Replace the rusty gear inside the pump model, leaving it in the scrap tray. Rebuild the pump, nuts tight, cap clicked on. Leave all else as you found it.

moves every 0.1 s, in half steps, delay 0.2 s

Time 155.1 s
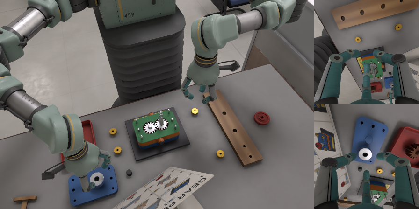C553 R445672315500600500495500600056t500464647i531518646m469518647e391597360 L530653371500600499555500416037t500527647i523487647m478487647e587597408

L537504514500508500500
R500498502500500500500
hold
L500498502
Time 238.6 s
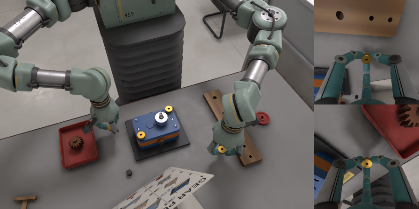C553 R451683361500600500446500584021t500482646i516510646m484510645e385600362 L545683336500600500578500438021t500519646i515491646m484491646e575611399

R501494504 L499494504500498500500t500488494i484508491m516509491
R505478503500498500500 L485484510500492500500i484509491
R512458502 L469468519500484500500t500487494
R533430503498494500500e527454490 L442446532500470500500i483509491m517510491
R554412505498490500500e550440484 L420428543500458500500m517510490
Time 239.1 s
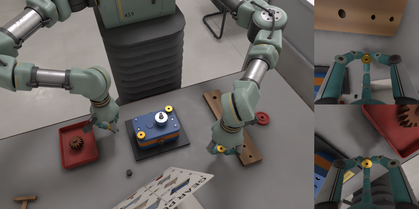C553 R451681361500600500445500584021t500483646i516510646m484510645e385599362 L544682337500600500580500440020t500518646i515491646m484491646e575610399

R578412506500484500500 L395414554500446500500
R588432506500484500500 L382416562500440500500
R588466506500484500500 L380426560500438500500
R574496504500486500500t500509496i491493495m509493495 L392446556500442500500
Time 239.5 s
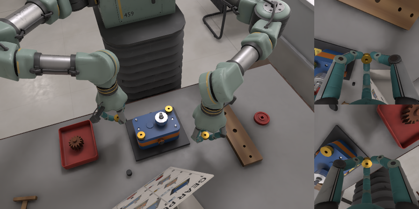C553 R462667362500600500439500580021t500483646i516510646m484510645e392590360 L528669345500600500594499465020t500518646i515491646m484491646e575605399

R549518504 L418486544502456502500
R525524502500496500500 L448522529502472502500
R509518503 L476542516502486502500
L491536508
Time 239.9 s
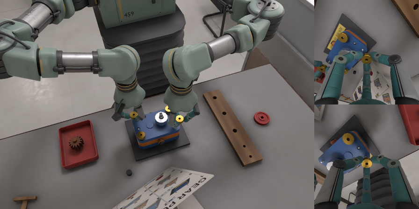C553 R474666362500600500434500575021t500482646i516510646m484509645e406588356 L510662354501600500600499497020t500518646i515491646m484491646e568601395

L499522504
hold
hold
hold
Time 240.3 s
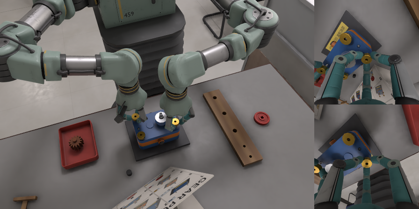C553 R475668362500600500433500575021t500482646i516510646m484509645e407590355 L508668355500600500600500501020t500518646i515491646m484491646e566607394

R500498502 L502500502498500500500
R500502502500500498500 L504504499
R500504502 L504506499i483510490m518509490
R500506502 L502506502
R500506502 L500506502
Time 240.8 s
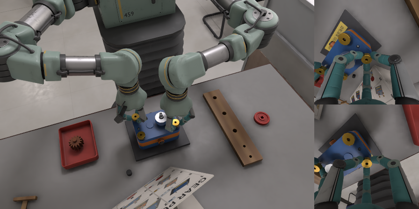C553 R475669362501600500433501575021t500482646i516510646m484509645e407590355 L508669355500600500600500501020t500518646i515491646m484491646e566608394

R499506504 L501506504
hold
R500500502500508500500 L500500502500510500500
R500498502500546500500 L500498502500548500500
